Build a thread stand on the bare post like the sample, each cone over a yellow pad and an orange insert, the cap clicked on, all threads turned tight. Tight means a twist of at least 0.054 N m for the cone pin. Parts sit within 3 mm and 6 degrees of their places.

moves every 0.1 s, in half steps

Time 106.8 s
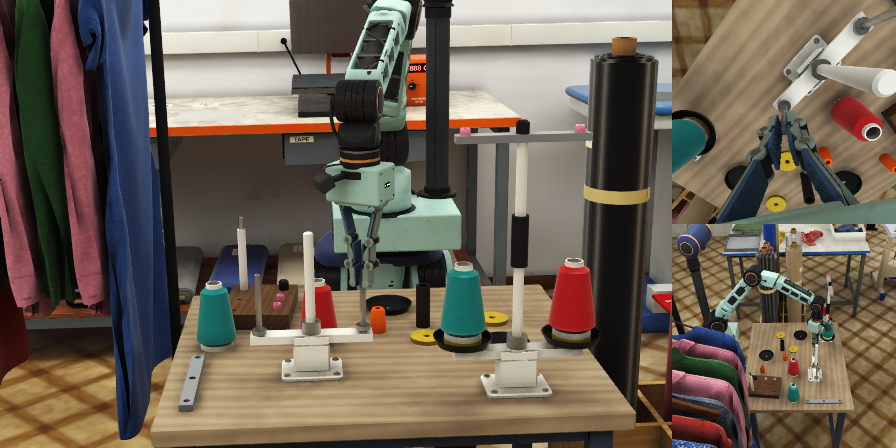C515 R508621625500600500418500557008e527521706

R502500500500606500500
R504500499500606500500
R504500499500604500500
R504500501500606500500e531510494
R504500499500608500500
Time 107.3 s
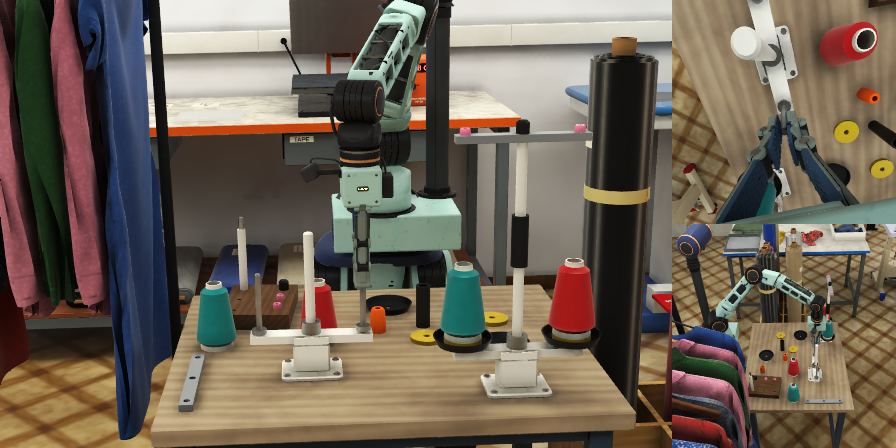C515 R508621626500600500504500600008e534523705

R504500499502606500500
R504500499502606500500
R504502499500606500500
R504502501500608500500
R502502500500598500510
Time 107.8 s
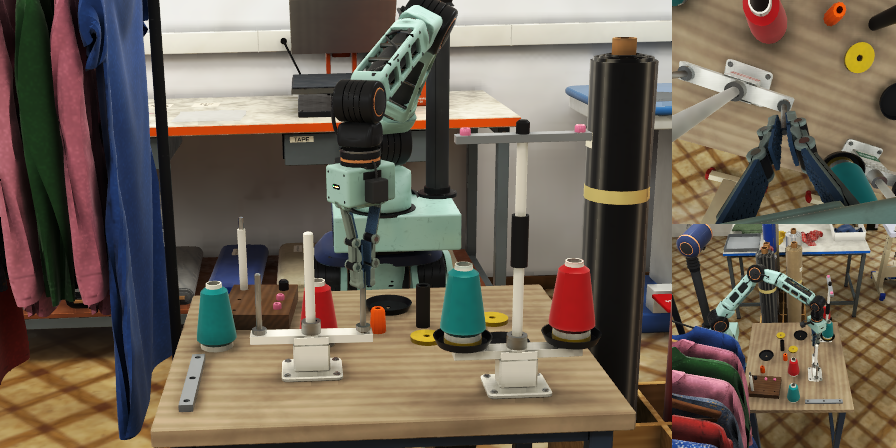C515 R508621625500600500581500559008e541527704

R502502500500562500500
hold
hold
R500500500500492500500
R500500500500456500500
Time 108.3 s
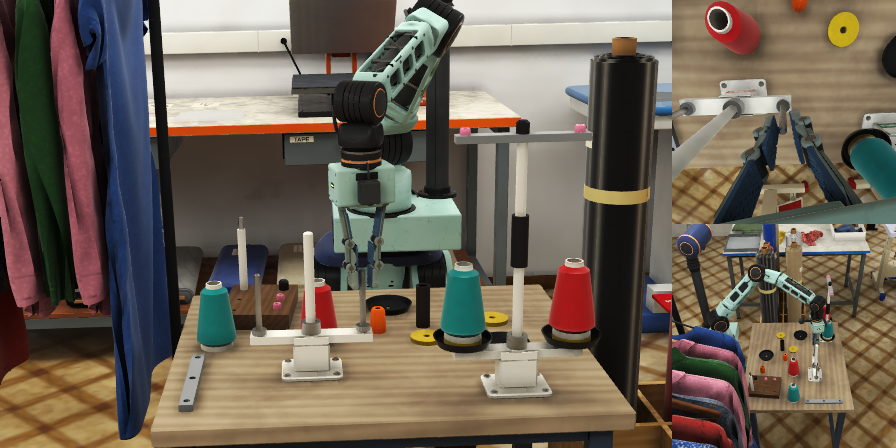C515 R509622625500600500596500528019e543528703

R498498500500418500500
R498498500500400500500
R500500500500396500500e478490503
R500500500500396500500
R500500500500394500500
